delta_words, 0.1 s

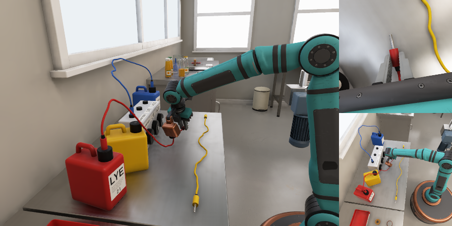R 65 455 1063, 22 90 37, 85 1 -52, 16. Camera 497, -1 34 94, 100 2 0

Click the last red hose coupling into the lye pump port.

R left 1 up 4 near 1 close 16
